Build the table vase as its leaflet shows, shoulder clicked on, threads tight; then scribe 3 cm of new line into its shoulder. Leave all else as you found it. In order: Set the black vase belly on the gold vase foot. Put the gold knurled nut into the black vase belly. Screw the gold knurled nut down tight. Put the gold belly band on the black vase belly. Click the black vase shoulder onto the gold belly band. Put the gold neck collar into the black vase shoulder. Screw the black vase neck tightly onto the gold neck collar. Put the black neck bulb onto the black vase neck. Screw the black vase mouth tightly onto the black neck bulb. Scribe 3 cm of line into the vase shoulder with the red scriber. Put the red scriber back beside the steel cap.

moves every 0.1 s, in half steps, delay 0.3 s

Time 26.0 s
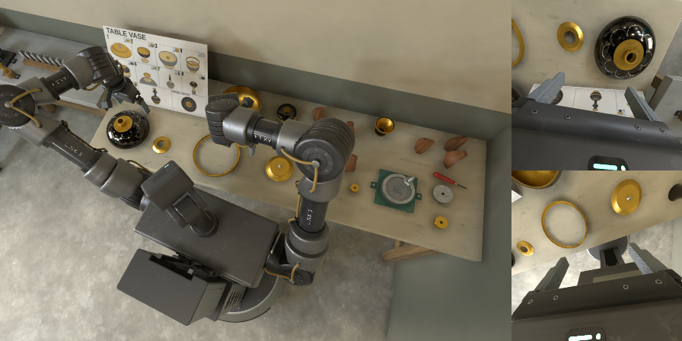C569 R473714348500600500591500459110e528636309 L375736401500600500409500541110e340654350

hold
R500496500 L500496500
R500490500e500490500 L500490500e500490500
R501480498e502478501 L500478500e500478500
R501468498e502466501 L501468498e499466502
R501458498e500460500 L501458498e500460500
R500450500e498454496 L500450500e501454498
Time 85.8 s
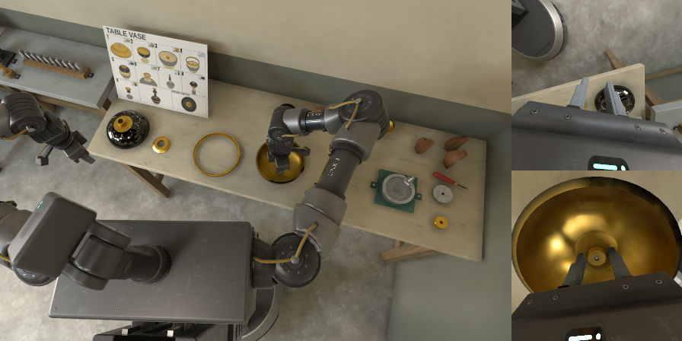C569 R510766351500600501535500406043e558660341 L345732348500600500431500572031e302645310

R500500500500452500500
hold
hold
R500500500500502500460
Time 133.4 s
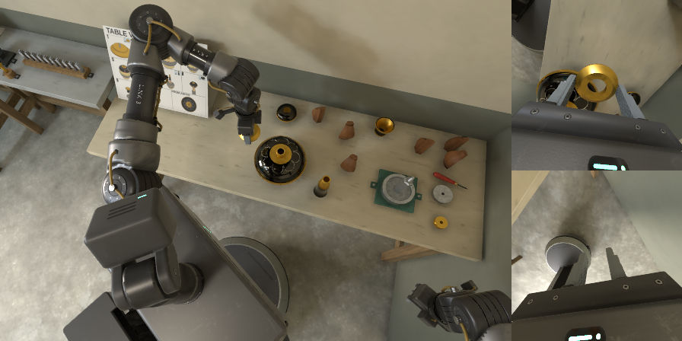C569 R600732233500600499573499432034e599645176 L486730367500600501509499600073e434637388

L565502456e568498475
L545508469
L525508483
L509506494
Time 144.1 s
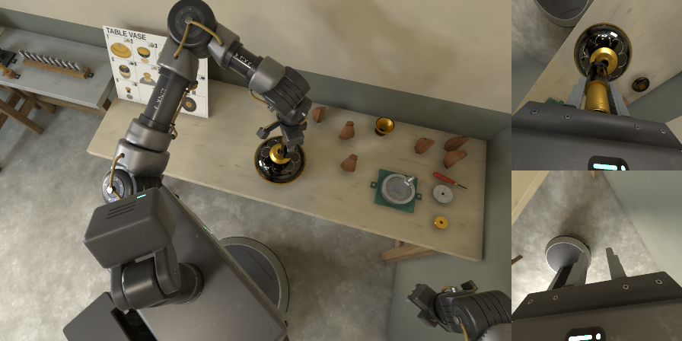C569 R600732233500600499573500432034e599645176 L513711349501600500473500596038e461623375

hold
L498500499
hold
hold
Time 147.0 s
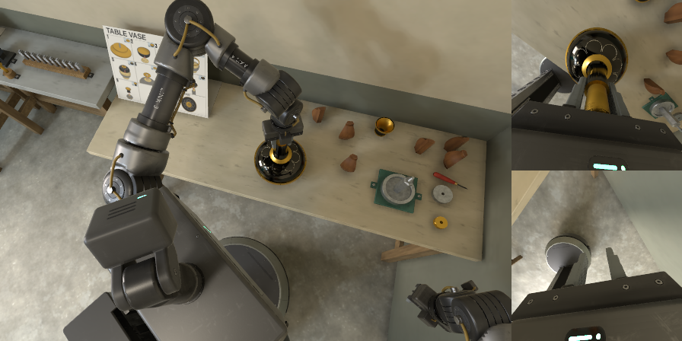C569 R600732233500600499573500432034e599645176 L510718351500600500599500510038e459623375

L496500499500610500500e503490492
L496500499500610500500
L496500499500610500500e503486490
L497500500500612500500
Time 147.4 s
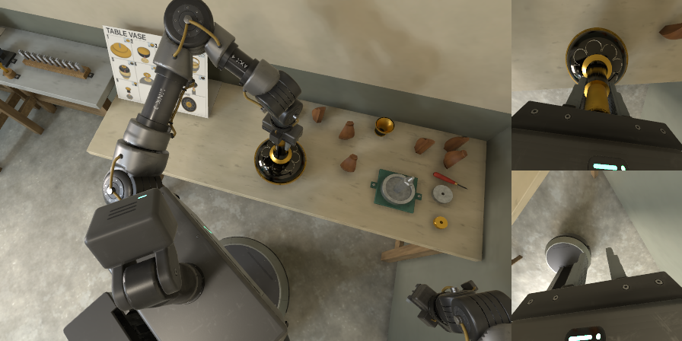C569 R600732233500600499573500432034e599645176 L510719351500600500577500436038e460621374

L497500500500612500500
L497500500500612500500e504488491
L497500500500612500500
L497500500500610500500e502504501
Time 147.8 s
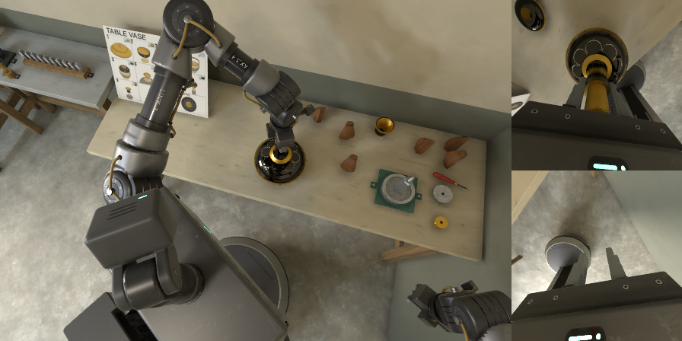C569 R600732233500600499573500432034e599645176 L510719351500600500510500400038e460618372

L497500500500610500500
L497500500500612500500
L498500499500610500500
L498500499500610500500
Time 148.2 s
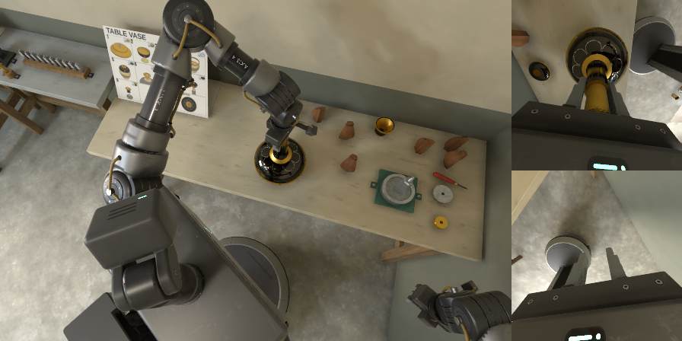C569 R600732233500600499573500432034e599645176 L510719351500600500436500423038e460617372

L498500499500610500500e498510506
L498500499500610500500
L498500499500604500500
L498500499500568500500
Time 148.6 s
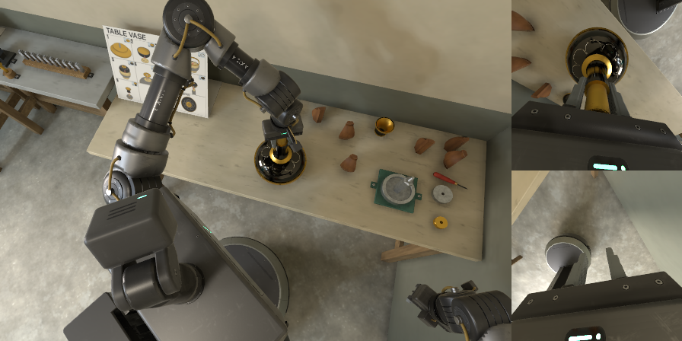C569 R600732233500600499573500432034e599645176 L510719351500600500400500501038e460617372

L498500499500528500500
hold
hold
L498500499500500500514
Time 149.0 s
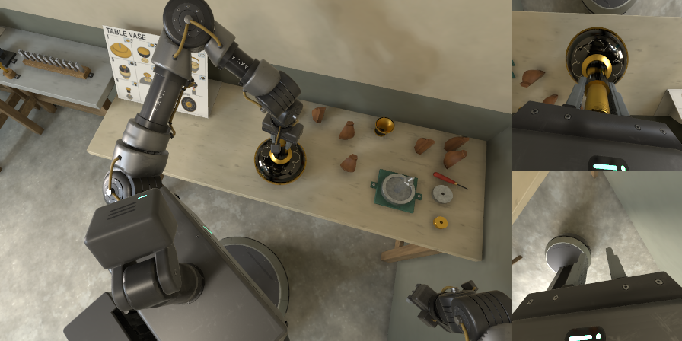C569 R600732233500600499573500432034e599645176 L510719351500600500413500549038e460617372

hold
hold
hold
L500500500500492500500
L500500500500454500500
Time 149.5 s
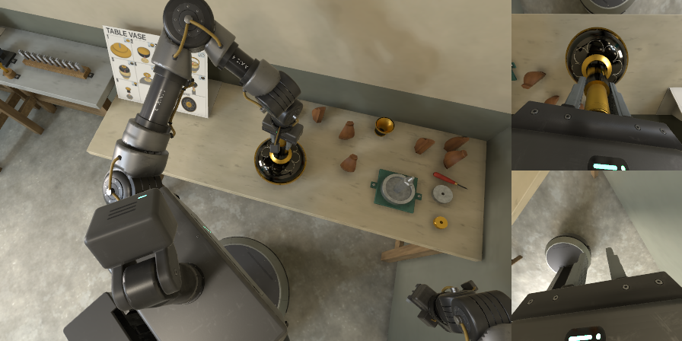C569 R600732233500600499573500432034e599645176 L510719351500600500413500549047e460617372

L498500499500414500500
L498500499500392500500e498508506
L498500499500386500500
L500500500500386500500
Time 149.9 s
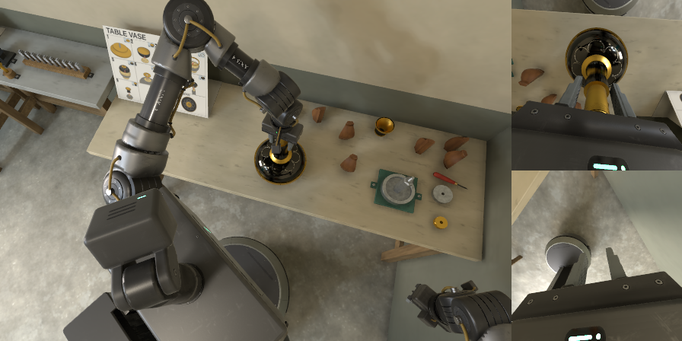C569 R600732233500600499573500432034e599645176 L510719351500600500408500538052e460618372

L500500500501386498500
L499500502500388500500e499508504
L500500500500388500500
L500500500500386500500
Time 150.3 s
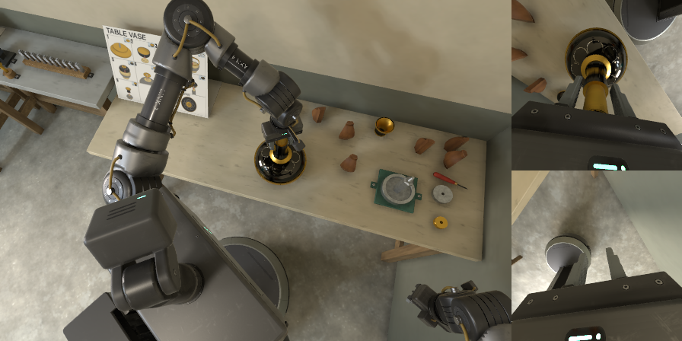C569 R600732233500600500573500432034e599645176 L510719351500600500408500461052e460620373

L498500499500388500500
L500500500500388500500e499508504
L500500500500388500500
L500500500500388500500
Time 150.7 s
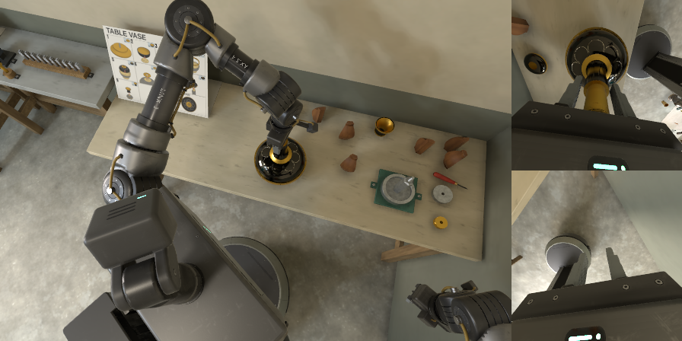C569 R600732233500600500573500432034e599645176 L510719351500600500474500403052e459623375

L498500499500386500500
L500500500500386500500e499508504
L500500500500388500500
L500500500500388500500
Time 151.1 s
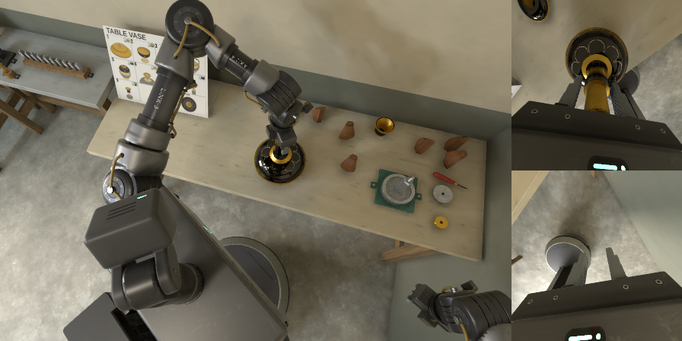C569 R600732233500600499573500432034e599645176 L510719351500600500542500409052e459625376

L498500499500386500500
L500500500500388500500e500508503
L500500500500386500500
L500500500500386500500e504496495
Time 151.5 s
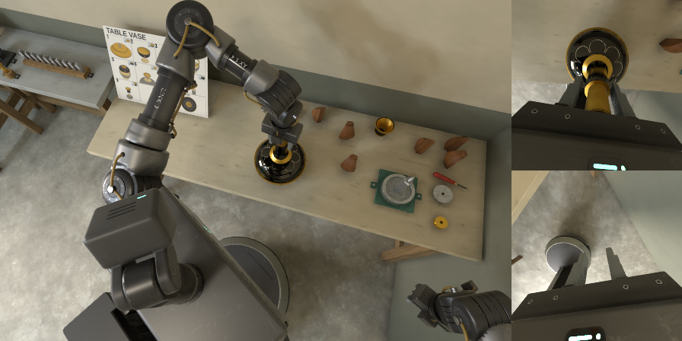C569 R600732233500600500573500432034e599645176 L510719351500600499595500468052e459627377

L500500500500386500500e502488494
L500498500500388500500
L500498500500388500500
L499500502500388500500e500510503
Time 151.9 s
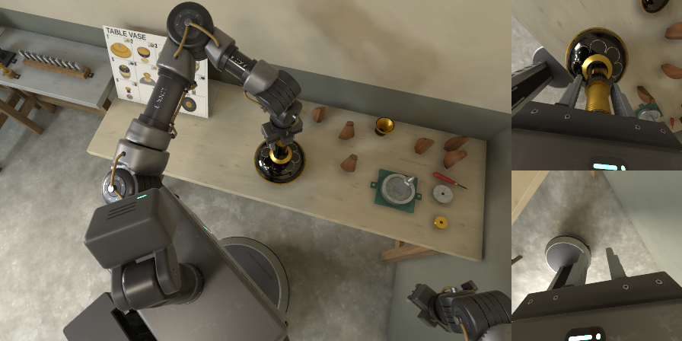C569 R600732233500600499573500432034e599645176 L510719351500600500589500547052e459628378

L500500500500388500500
L498500499500386500500e500494497
L498500499498394499500e499486494
L500500500500432500500
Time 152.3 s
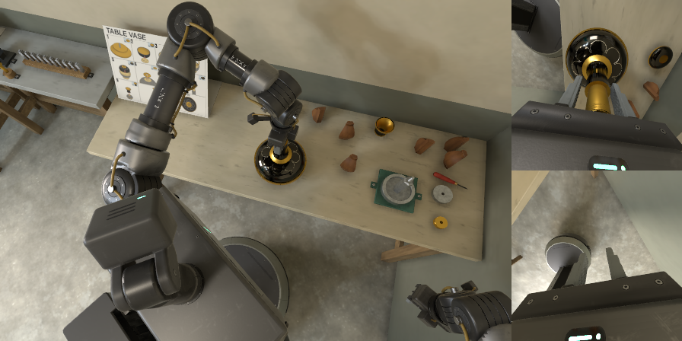C569 R600732233500600499573500432034e599645176 L510719351500600500528500596052e459629378

L500500500500474500500
L500500500500496500500
L499500502500500500460
L500500500500500500460
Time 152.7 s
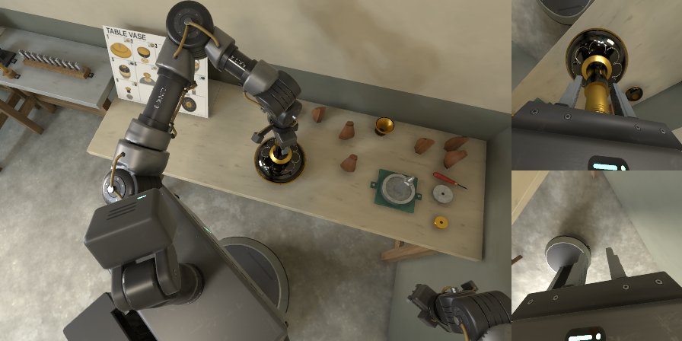C569 R600732233500600500573500432034e599645176 L510719351500600500460500591052e459627377

L500500500500500500460
hold
L498498499500500500462
hold
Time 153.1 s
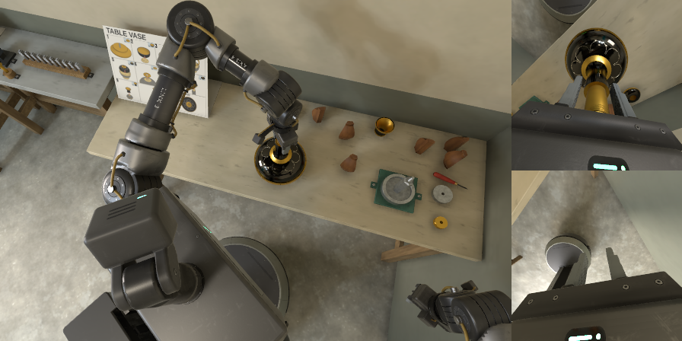C569 R600732233500600499573500432034e599645176 L510719351500600500459500591044e459627377

L500498500500508500500
L498500499500546500500
L498500499500586500500e498490496
L498500499500610500500
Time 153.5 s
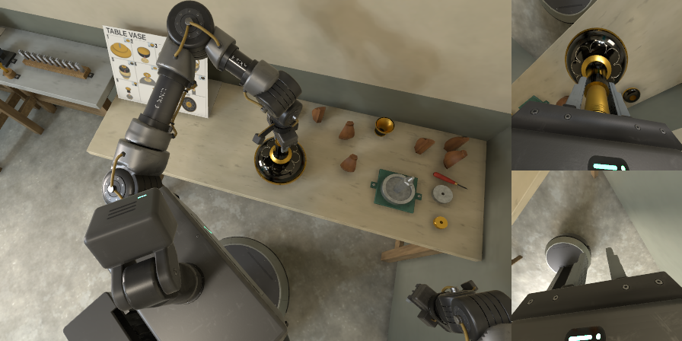C569 R600732233500600499573500432034e599645176 L510719351500600500459500591038e459627377

L498500499500614500500
L500500497499614502500e502488494
L500500497499614502500
L500500497499614502500
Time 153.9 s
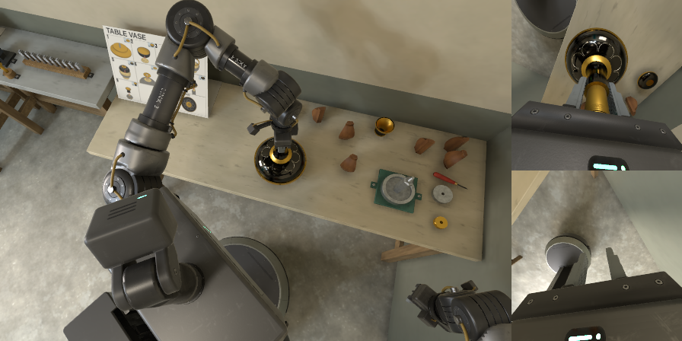C569 R600732233500600499573500432034e599645176 L510719351500600500508500600038e459626377

L500500497499614502500e503486492
L498500496499614502500
L498498496500616500500
L498498496500614500500e504486491
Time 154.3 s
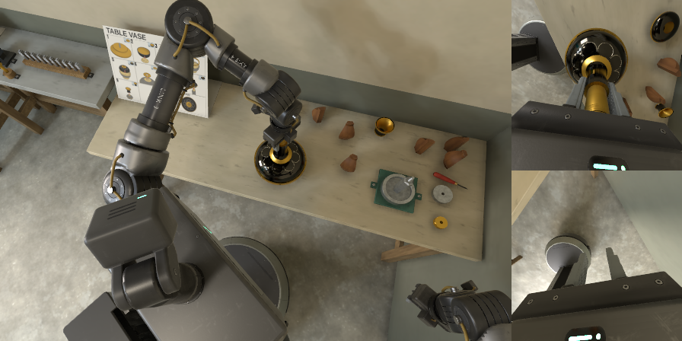C569 R600732233500600499573500432034e599645176 L510719351500600500578500562038e459624376

L497500498500614503500
L497498498502614501500
L497498498502614501500
L497500498502614501500e504484488
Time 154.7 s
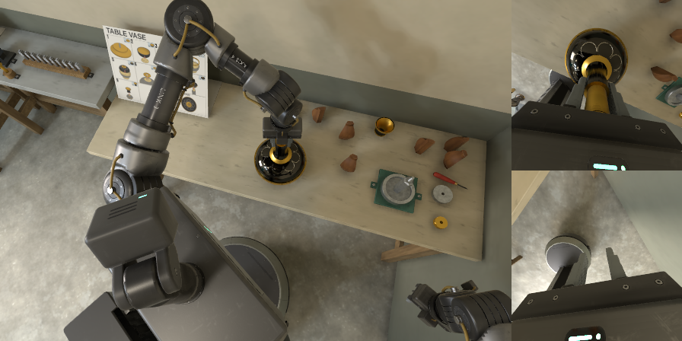C569 R600732233500600499573500432034e599645176 L510719351500600500599500487038e459621374

L497500498502614501500
L497498498502614501500
L496498499502614501500e504486491
L497500500502612501500e502494497
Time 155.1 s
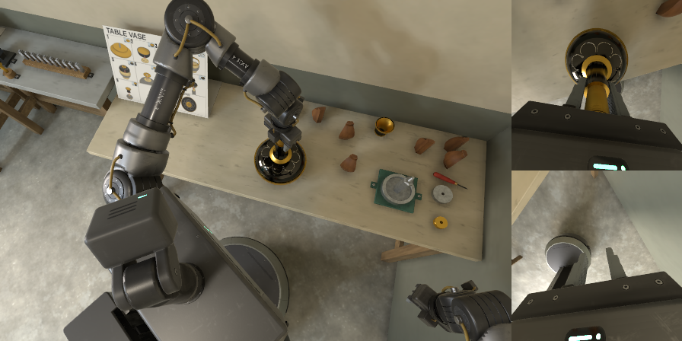C569 R600732233500600499573500432034e599645176 L510719351500600500558500419038e460619373

L497498500502612501500e500504503
L496498499502614501500
L496498499500614500500
L497498500500616500500
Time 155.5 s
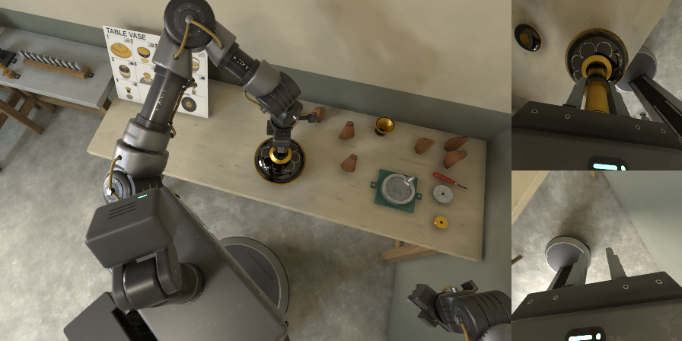C569 R600732233500600499573500432034e599645176 L510719351500600500482500402038e461617371

L497498500500614500500e498504503
L497498500500614500500
L497498500500612500500
L497498500500612500500
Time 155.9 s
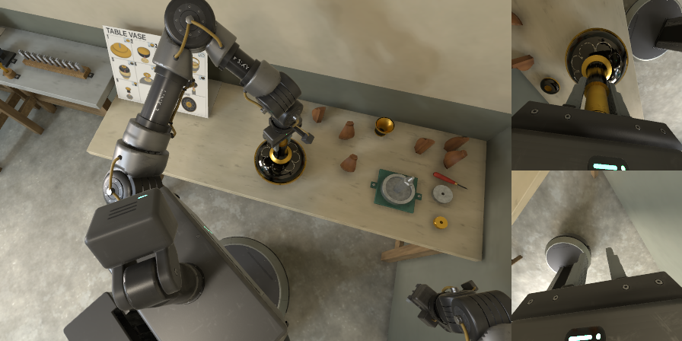C569 R600732233500600499573500432034e599645176 L510719351500600500416500446038e461617371

L497498500500606500500
L497498500500570500500
L497498500500528500500
hold
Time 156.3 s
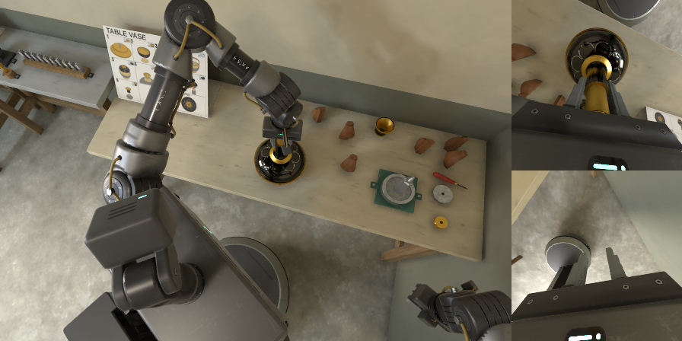C569 R600732233500600499573500432034e599645176 L510719351500600500403500523038e461617371

hold
L500498500500500500514
hold
hold
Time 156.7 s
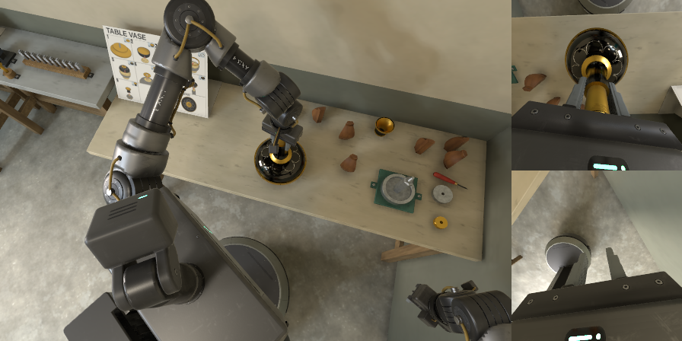C569 R600732233500600499573500432034e599645176 L510719351500600500415500552038e461616371

hold
L500500500500492500500
L500500500500454500500e499500502
L498500499500414500500
L498500499500392500500
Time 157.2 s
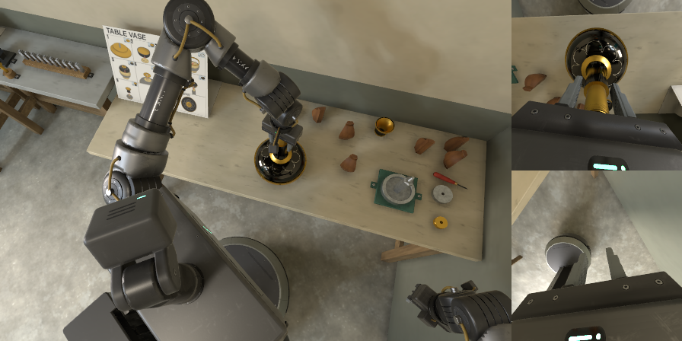C569 R600732233500600499573500432034e599645176 L510719351500600500415500552052e461616371

L499500502500388500500e497510508
L499500502501386498500
L500500500501386498500
L498500499500386500500
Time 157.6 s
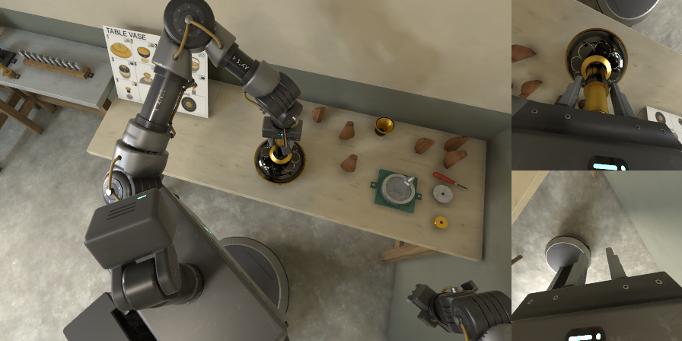C569 R600732233500600500573500432034e599645176 L510719351500600500400500505052e461618372

L500500500500388500500e499508504
L500500500500386500500
L500500500500386500500
L500500500500386500500
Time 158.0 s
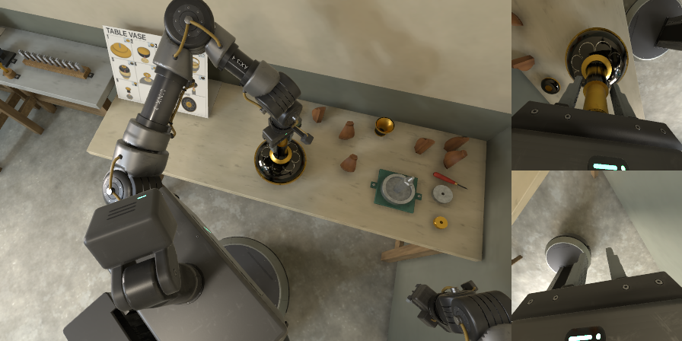C569 R600732233500600499573500432034e599645176 L510719351500600500435500424052e460621374

L500500500500386500500e498508506
L500500500500386500500
L498500499500388500500
L498500499500386500500
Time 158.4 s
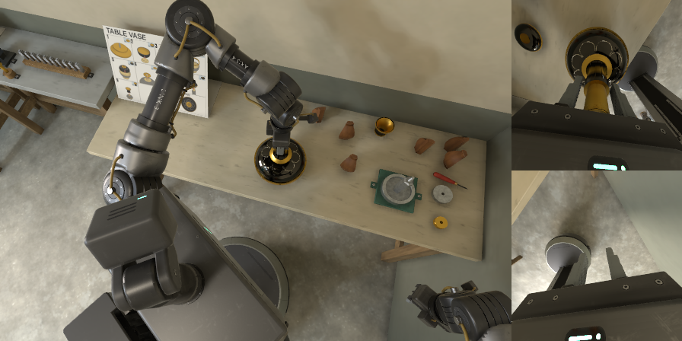C569 R600732233500600499573500432034e599645176 L510719351499600500511500401052e460623375

L500500500500388500500e499508504
L500500500500386500500
L500500500500386500500
L500500500500386500500
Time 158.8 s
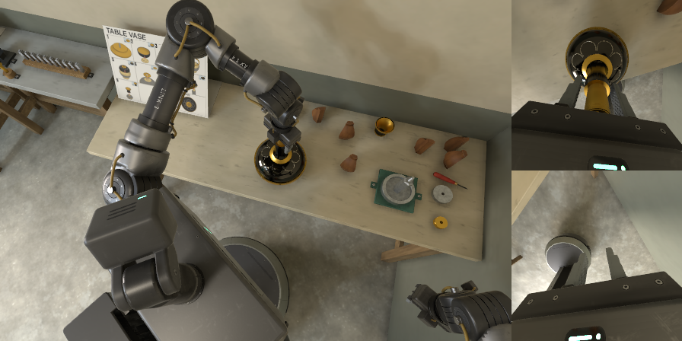C569 R600732233500600500573500432034e599645176 L510719351499600500573500431052e459625376

L500500500500388500500e500508503
L499500502502386501500
L500498500500386500500
L501500498500386500500e498496499
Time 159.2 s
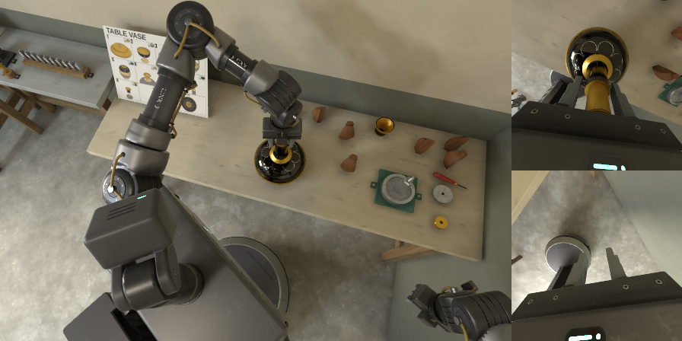C569 R600732233500600500573500432034e599645176 L510719351500600499600500505052e459628378

L498500499500388500500e500484493
L500500500500388500500
L500498500500388500500
L499500502500386500500e499508504
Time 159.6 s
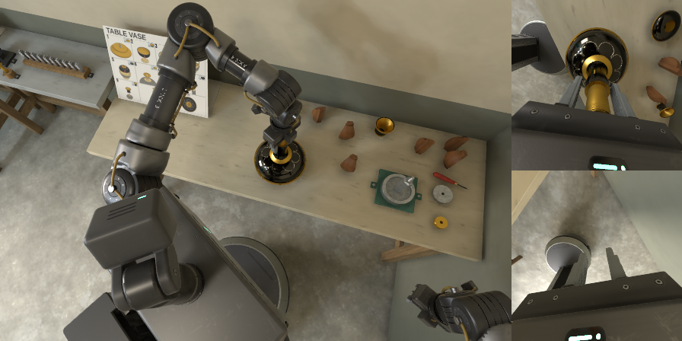C569 R600732233500600499573500432034e599645176 L510719351500600500565500576052e459629378

L500500500500394500500
L498500499500430500500
L498500499
L500500500500496500500
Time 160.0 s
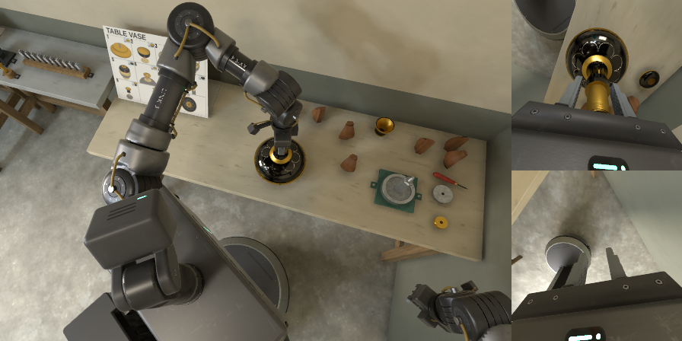C569 R600732233500600499573500432034e599645176 L510719351500600500490500600052e459629378

L500500500500500500460
L500500500500500500460
L500500500500500500460
L500500500500500500460
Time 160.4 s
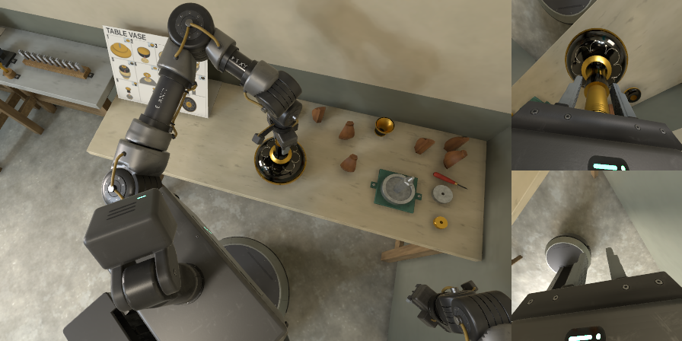C569 R600732233500600499573500432034e599645176 L510719351500600500460500592052e459630378

L500500500500500500462
hold
L500500500500508500500
L500500500500546500500
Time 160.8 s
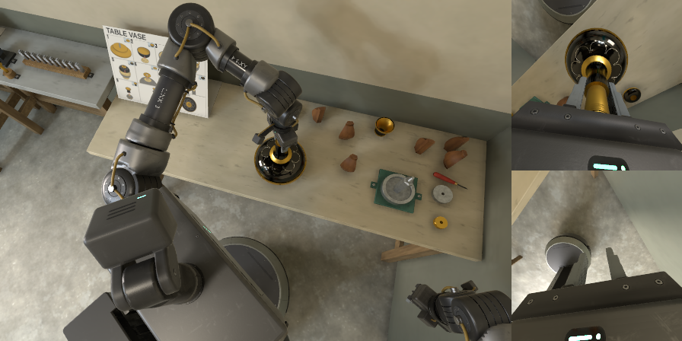C569 R600732233500600499573500432034e599645176 L510719351500600500460500592038e459630378

L500500500500586500500e498488496
L500500500500608500500
L500500497500612500500
L500500497500614500500e501488496
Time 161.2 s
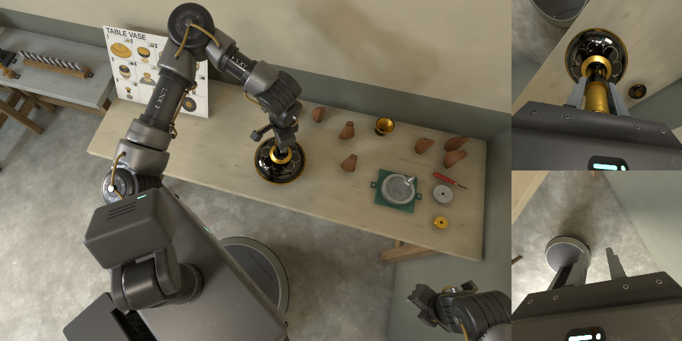C569 R600732233500600499573500432034e599645176 L510719351500600500480500598038e459629378

L500500497500614500500
L500500497500614500500
L500500497499614502500e503488492
L500500497499616502500
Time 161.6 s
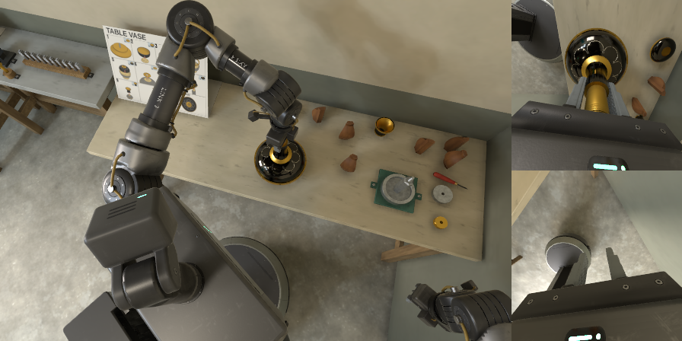C569 R600732233500600499573500432034e599645176 L510719351500600500556500583038e459627377

L498500496500614500500
L498500496500614500500
L498500496500614500500e503482490
L497500498500614500500
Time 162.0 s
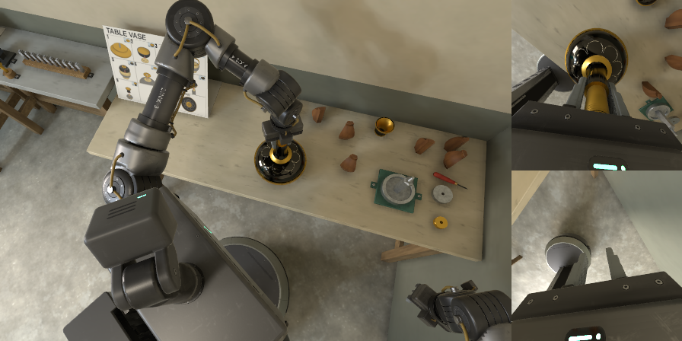C569 R600732233500600499573500432034e599645176 L510719351500600500599500515038e459625376

L497500498502614501500
L497500498502614501500
L497500498500614500500
L497500498500614500500e503484490
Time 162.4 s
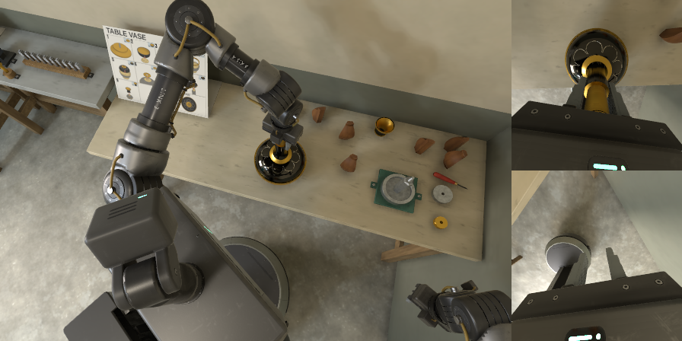C569 R600732233500600499573500432034e599645176 L510719351500600500573500431038e460622374

L497500498502614501500
L496500499500614500500
L496500499500614500500
L496500499500614500500e503484490
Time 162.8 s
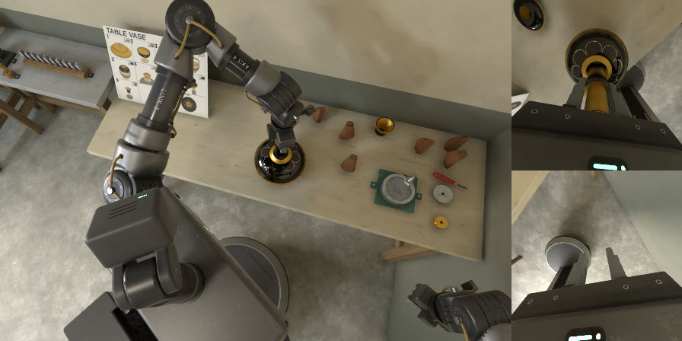C569 R600732233500600499573500432034e599645176 L510720351500600500500500400038e461619373

L496500499500614500500
L496498499500614500500e496504505
L497498500501614498500
L497498500500612500500
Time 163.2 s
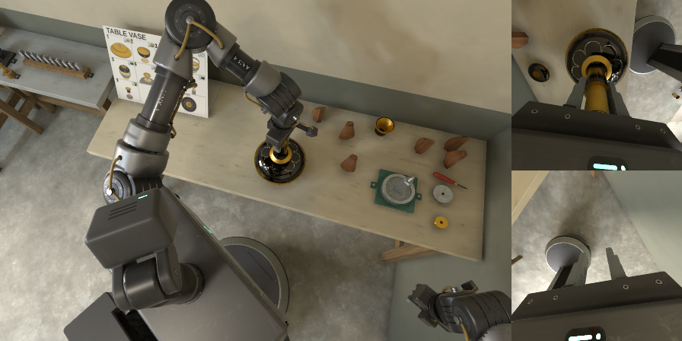C569 R600732233500600499573500432034e599645176 L510720351500600500435500424038e461618371

L497498500500612500500
L497498500500614500500
L497498500500608500500
L499498502500570500500e500488493
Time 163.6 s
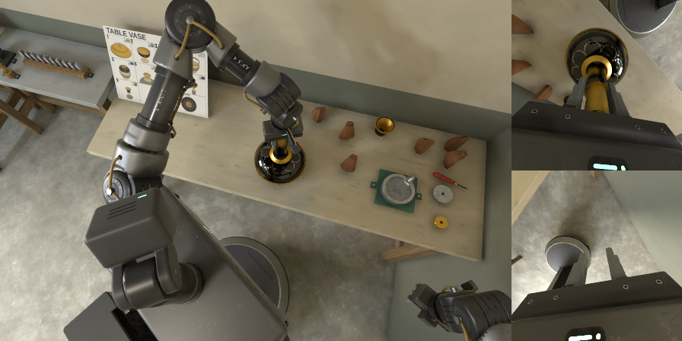C569 R600732233500600499573500432034e599645176 L510720351500600500400500494038e461618371

hold
hold
L499498502500500500500
hold
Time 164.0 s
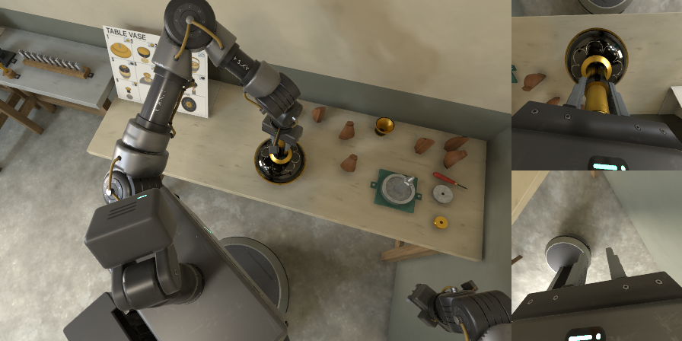C569 R600732233500600499573500432034e599645176 L510720351500600500415500553038e461616370

L499498502500500500515
hold
hold
hold
L501500498500492500500
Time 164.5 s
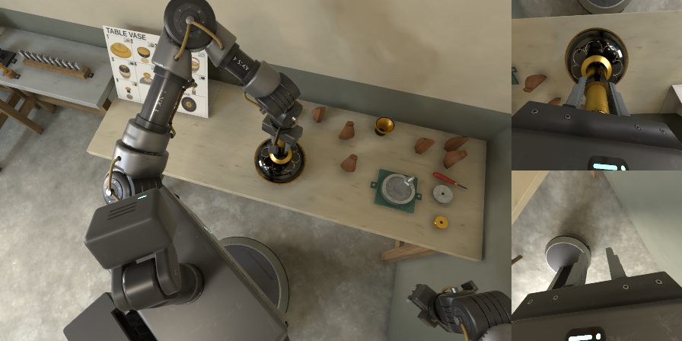C569 R600732233500600499573500432034e599645176 L510720351500600500415500553046e461616370

L501500498500458500500
L498500499500422500500
L497500500500402500500
L499502502500398500500e498508506
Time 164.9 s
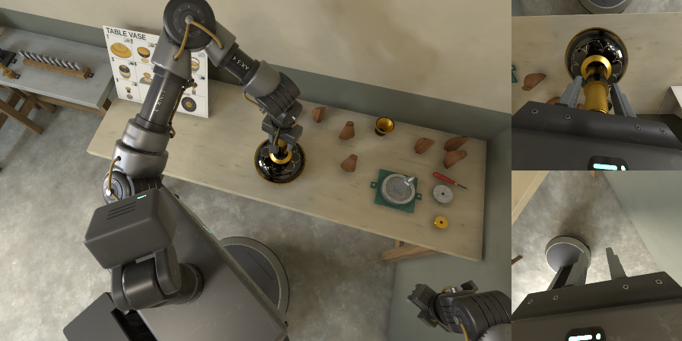C569 R600732233500600499573500432034e599645176 L510719351500600500410500543053e461616370

L499500502501398498500
L500500500501398498500
L500500497500398500500
L500500500500398500500
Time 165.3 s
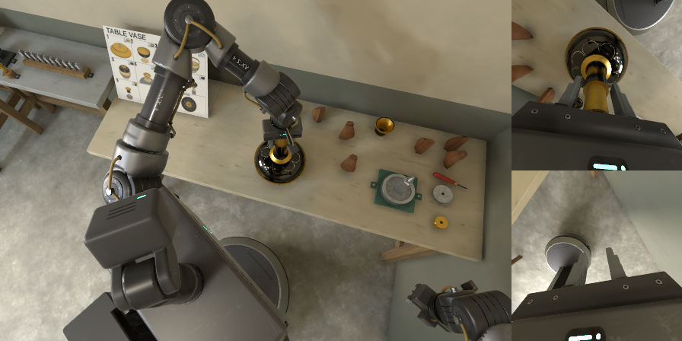C569 R600732233500600499573500432034e599645176 L510720351500600500402500483053e461618372

L500500500500398500500e499506504
L500500500500398500500
L498500499500398500500
L498500499500398500500
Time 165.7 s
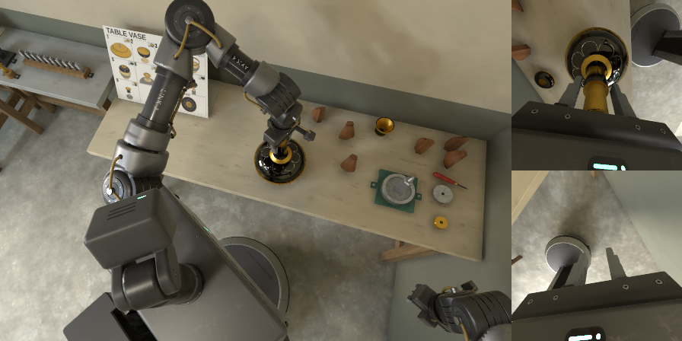C569 R600732233500600499573500432034e599645176 L510720351500600501438500421053e460620373

L500500500500396500500e498508506
L500500500500396500500
L500500500500398500500
L500500500500404500460
